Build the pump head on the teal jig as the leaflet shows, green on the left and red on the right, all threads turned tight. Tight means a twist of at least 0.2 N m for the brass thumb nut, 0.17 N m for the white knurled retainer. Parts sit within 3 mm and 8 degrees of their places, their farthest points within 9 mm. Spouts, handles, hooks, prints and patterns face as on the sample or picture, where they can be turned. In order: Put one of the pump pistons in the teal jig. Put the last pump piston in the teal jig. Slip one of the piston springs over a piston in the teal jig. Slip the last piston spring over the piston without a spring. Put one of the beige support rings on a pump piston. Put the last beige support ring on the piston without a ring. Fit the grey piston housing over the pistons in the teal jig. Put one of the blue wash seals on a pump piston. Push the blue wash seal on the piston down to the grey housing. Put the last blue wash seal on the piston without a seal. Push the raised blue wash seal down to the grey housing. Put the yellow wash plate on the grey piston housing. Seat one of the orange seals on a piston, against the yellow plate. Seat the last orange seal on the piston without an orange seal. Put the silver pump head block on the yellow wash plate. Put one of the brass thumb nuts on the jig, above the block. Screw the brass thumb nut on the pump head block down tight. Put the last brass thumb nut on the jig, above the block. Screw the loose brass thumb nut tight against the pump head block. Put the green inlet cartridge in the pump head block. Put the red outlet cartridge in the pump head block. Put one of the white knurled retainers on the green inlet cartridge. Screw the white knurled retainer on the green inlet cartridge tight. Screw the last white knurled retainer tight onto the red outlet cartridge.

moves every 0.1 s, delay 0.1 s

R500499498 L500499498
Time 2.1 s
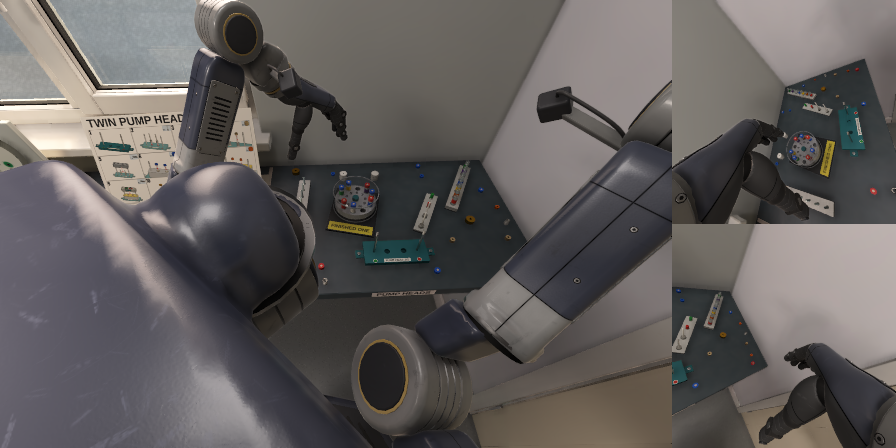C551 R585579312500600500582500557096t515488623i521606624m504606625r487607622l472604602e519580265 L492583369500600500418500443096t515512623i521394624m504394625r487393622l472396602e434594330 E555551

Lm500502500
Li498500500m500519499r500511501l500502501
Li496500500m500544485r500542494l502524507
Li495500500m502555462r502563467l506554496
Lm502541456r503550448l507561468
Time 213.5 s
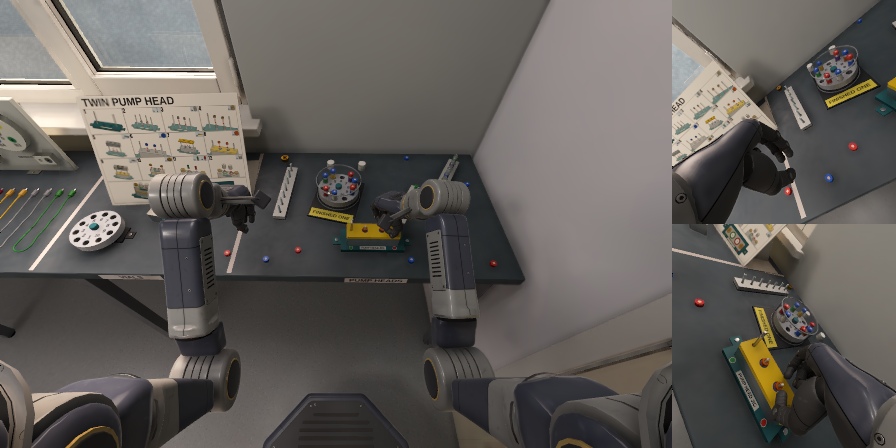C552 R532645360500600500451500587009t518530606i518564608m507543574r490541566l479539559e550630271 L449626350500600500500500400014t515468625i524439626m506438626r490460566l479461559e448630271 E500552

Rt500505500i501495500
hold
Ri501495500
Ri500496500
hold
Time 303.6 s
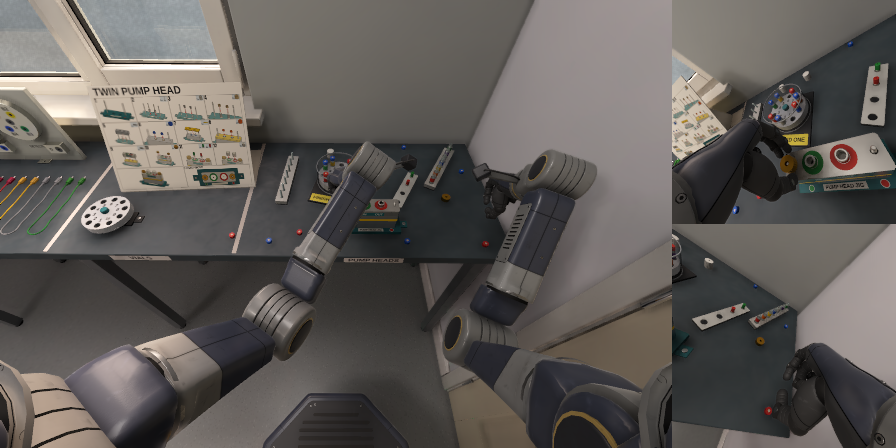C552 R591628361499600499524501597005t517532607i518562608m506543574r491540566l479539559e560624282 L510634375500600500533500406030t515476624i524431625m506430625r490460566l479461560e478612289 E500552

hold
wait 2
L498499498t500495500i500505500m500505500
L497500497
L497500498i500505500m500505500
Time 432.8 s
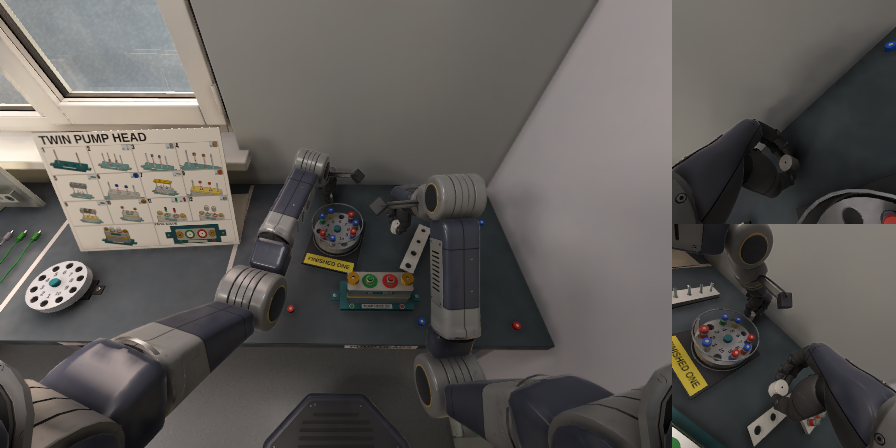C552 R536627349499600500487500599018t515530624i524562626m506563625r490542556l478541551e546630269 L495653397500600500485500401018t515469624i524437625m506436625r491460562l479461557e467610297 E500552

Lr500500497l500500498
hold
R500498499 L499498499r499500497l500499498
R500493499 L499491498
R500489499 L500484497r500499498l500499498
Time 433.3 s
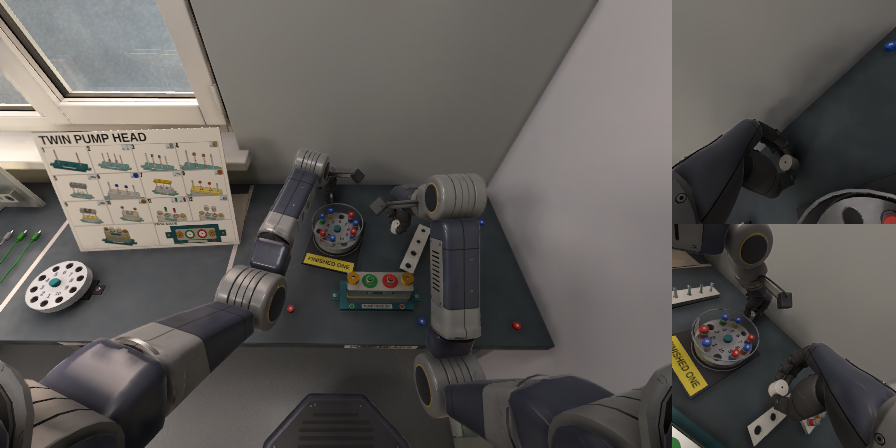C552 R536627349499600500487500599018t515530624i524562626m506563625r490542556l478541551e546630270 L495652397500600500485500401018t515469624i524437625m507436625r490460559l479460554e466610297 E500552

R499488498 L502477493500498500500
R499489499 L503471489500496500500
L503466485500495500500i499507498r499499499l500499499
R500498499 L504463482500494500500
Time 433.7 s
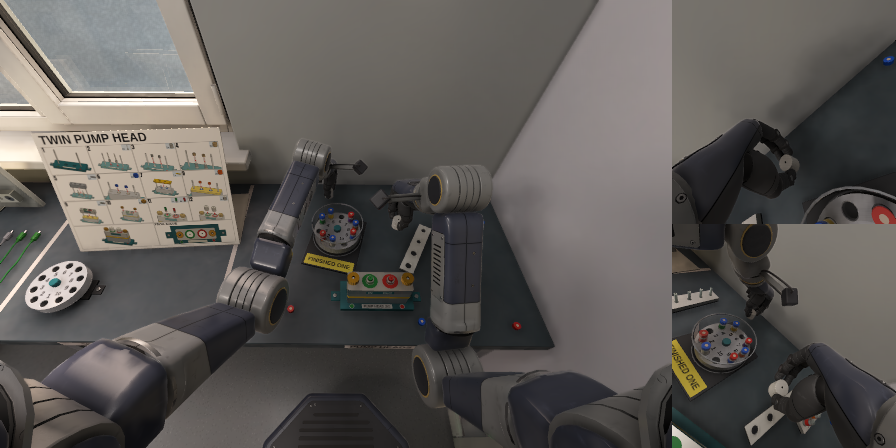C552 R536622349499600501487499599018t515530624i524562626m506563625r490542556l478541551e546629273 L496642394500600501489501401018t515469624i524437625m507436625r490459557l478459552e468611296 E500552

L504466483500495500500
L503472486499496500500r500499499l500500499
L502479490499496500500
L501486493
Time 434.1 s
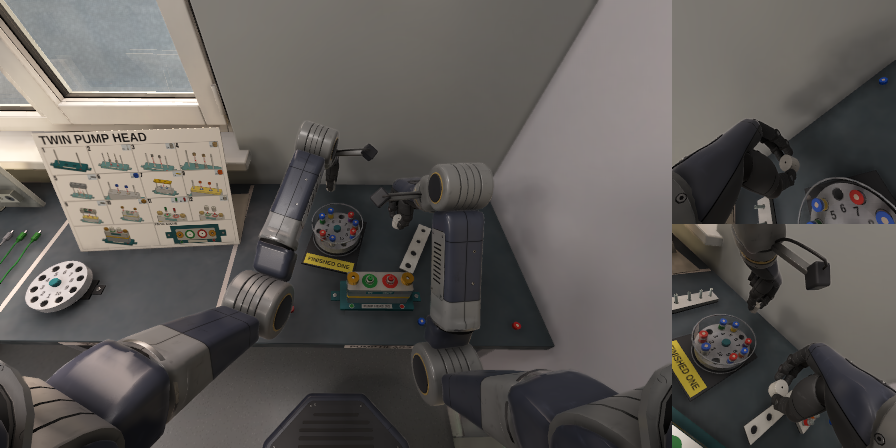C552 R536622349499600500487500599018t515530624i524562626m506563625r490542556l478541551e545629273 L497628388500600500497500400018t515470624i524437625m507436625r490458556l478458551e470610295 E500552

L501493496
hold
L500499499
hold
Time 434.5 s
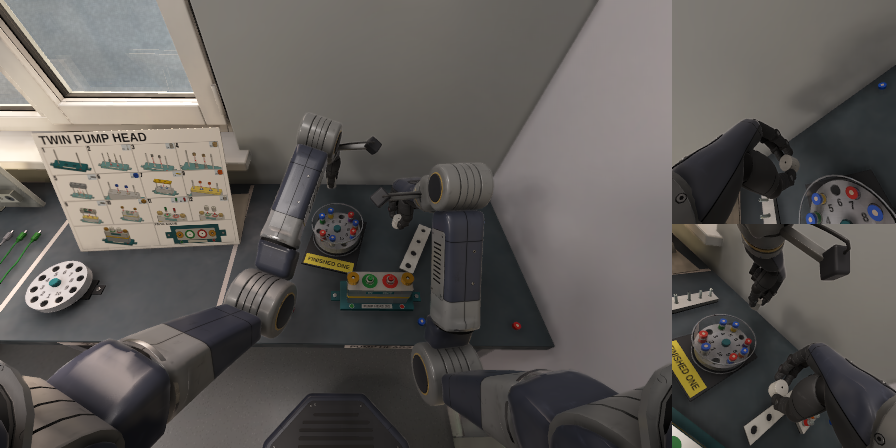C552 R536622349499600500487500599018t515530624i524562626m506563625r490542556l478541551e546629273 L498626387500600500498500400018t515470624i524437625m507436625r490457556l478458551e470610295 E500552

hold
B493498500
B482494500
B469489501
B458485501
